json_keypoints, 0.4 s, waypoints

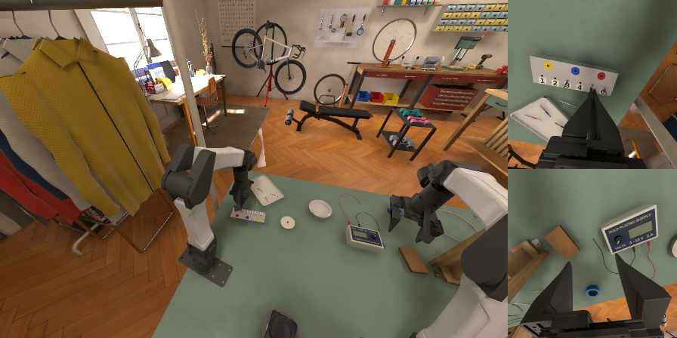R 399 -292 118, 2 1 -100, 4 100 2, 75. L 298 284 53, 0 -1 -100, -25 97 -1, 2. Camera -84 37 655, 69 33 -65, 43 -90 0
{"right": {"points": [396.2, -294.2, 238.2, 397.0, -339.9, 117.5, 400.6, -245.0, 119.0]}, "left": {"points": [297.5, 285.5, 172.9, 294.9, 294.6, 52.7, 300.4, 273.5, 53.0]}}

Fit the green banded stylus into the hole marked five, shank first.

{"right": {"points": [396.2, -294.1, 238.2, 397.1, -339.8, 117.5, 400.6, -244.8, 119.0]}, "left": {"points": [297.1, 285.5, 168.1, 293.6, 293.8, 48.0, 298.6, 274.4, 48.2]}}
